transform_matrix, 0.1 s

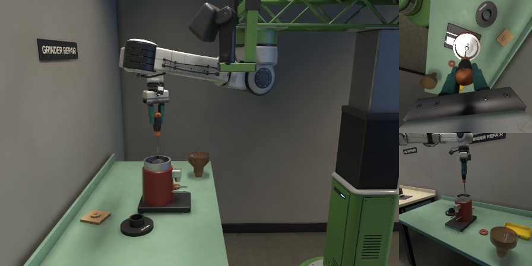R 679 -228 376, 0 0 -100, 88 48 0, 31. Base. Camera 541 1062 640, -3 -97 -24, -100 3 0
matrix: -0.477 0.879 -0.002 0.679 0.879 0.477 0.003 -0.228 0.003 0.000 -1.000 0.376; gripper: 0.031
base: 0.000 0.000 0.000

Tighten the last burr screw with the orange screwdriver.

matrix: -0.009 1.000 0.000 0.679 1.000 0.009 0.003 -0.228 0.003 0.000 -1.000 0.373; gripper: 0.021
